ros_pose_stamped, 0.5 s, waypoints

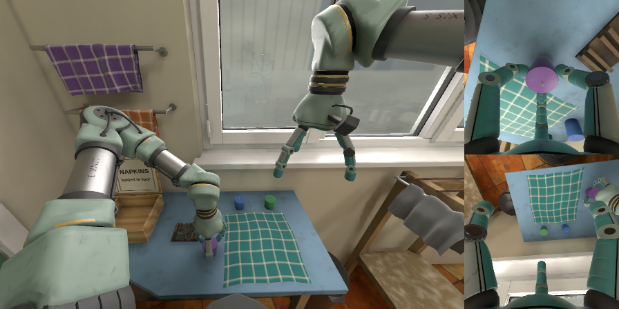R 446 82 368, 0 0 -100, 0 100 0, 142, tips 0 -82 147, 71 41 147, -71 41 147. L 322 290 46, 0 0 -100, -18 98 0, 44, tips 0 31 146, 26 -15 146, -25 -15 146. Base. Head 34 28. Camera 101 54 550, 73 49 -47, 56 -83 0
right_pose: {position: {x: 0.4456, y: 0.0816, z: 0.3677}, orientation: {x: -0.001, y: -1.000, z: 0.000, w: 0.001}}
right_gripper: {position: 0.1421}
right_thumb: {thumb_x: 0.0000, thumb_y: -0.0818, thumb_z: 0.1467}
right_index: {index_x: 0.0707, index_y: 0.0408, index_z: 0.1467}
right_middle: {middle_x: -0.0707, middle_y: 0.0408, middle_z: 0.1467}
left_pose: {position: {x: 0.3218, y: 0.2902, z: 0.0459}, orientation: {x: 0.090, y: -0.996, z: 0.002, w: 0.001}}
left_gripper: {position: 0.0443}
left_thumb: {thumb_x: 0.0000, thumb_y: 0.0311, thumb_z: 0.1461}
left_index: {index_x: 0.0262, index_y: -0.0151, index_z: 0.1459}
left_middle: {middle_x: -0.0252, middle_y: -0.0146, middle_z: 0.1457}
base: {forward: 0.0000, left: 0.0000, turn_left: 0.000}
head: {pan: 0.593, tilt: 0.486}

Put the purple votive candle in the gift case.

right_pose: {position: {x: 0.4456, y: 0.0815, z: 0.3677}, orientation: {x: -0.001, y: -1.000, z: 0.000, w: 0.001}}
left_pose: {position: {x: 0.3203, y: 0.2958, z: 0.0734}, orientation: {x: 0.090, y: -0.996, z: 0.002, w: 0.001}}
left_gripper: {position: 0.0295}
left_thumb: {thumb_x: 0.0000, thumb_y: 0.0229, thumb_z: 0.1438}
left_index: {index_x: 0.0157, index_y: -0.0090, index_z: 0.1422}
left_middle: {middle_x: -0.0147, middle_y: -0.0084, middle_z: 0.1414}
